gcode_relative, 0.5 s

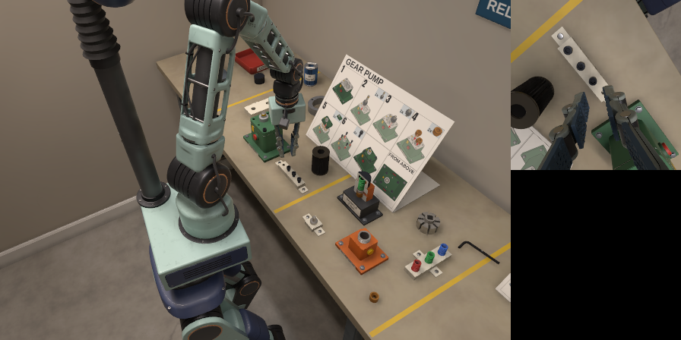R 334 199 959, 0 1 -100, -97 25 0, 23. Base. Camera -48 -648 1805, 22 67 -71, 93 -37 -6

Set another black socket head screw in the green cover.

G91 G1 X0.0 Y-1.3 Z-28.1 A0.0 B0.3 C20.0 S22.7
